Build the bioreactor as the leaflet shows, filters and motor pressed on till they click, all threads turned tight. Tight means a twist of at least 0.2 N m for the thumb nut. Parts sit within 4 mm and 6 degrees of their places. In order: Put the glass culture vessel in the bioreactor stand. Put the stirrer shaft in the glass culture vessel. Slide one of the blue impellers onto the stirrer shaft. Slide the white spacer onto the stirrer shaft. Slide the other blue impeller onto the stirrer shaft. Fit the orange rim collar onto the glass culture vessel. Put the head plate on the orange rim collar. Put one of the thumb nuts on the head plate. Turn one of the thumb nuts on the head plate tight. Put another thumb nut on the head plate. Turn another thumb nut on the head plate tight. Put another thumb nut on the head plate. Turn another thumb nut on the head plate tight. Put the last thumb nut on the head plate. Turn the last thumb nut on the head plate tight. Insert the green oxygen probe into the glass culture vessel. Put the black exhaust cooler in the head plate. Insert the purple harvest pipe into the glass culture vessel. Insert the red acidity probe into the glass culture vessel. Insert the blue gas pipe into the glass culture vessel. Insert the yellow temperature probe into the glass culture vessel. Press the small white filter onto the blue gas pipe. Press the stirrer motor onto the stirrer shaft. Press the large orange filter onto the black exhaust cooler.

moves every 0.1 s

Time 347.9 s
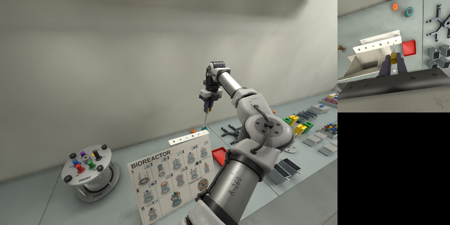C534 R549590383500600500594500535016e553554296

R449489485
R441494483500502501500
R438497482
R437497482500502500500
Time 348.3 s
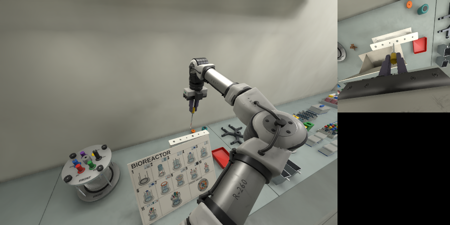C534 R525587376500600500594500533016e553549293

R437497483
R438497483500501501500
R437497483500501501500
R437497482500502501500e485501517
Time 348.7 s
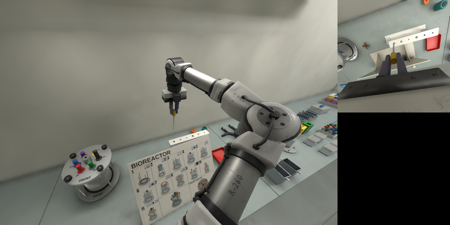C534 R498585369500600500595500531016e548545296

R437497482e483507522
R438497483499501500500e478501521
R438497483500502500500e472494519
R438497482e471502523
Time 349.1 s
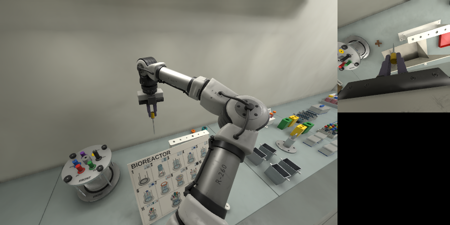C534 R471584361500600500596500529016e538545304

R438497482500501500500e468505525
R438497483500501500500
R438497483500502500500
R438496483e456500519
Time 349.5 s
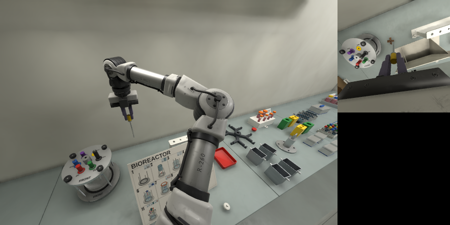C534 R444583354501600500596499526016e522544314

R438497483500501501500e453507521
R438498483500502501500e451504516
R438497482
R439498482500501500500
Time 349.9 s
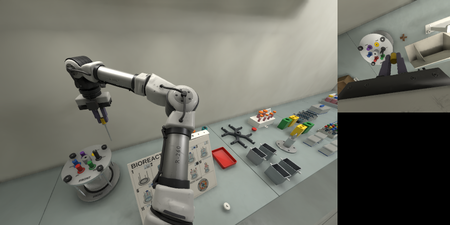C534 R418581346500600500597500524016e501545320

R445504484500501500500
R454513487
R469524492501501501500
R483531495
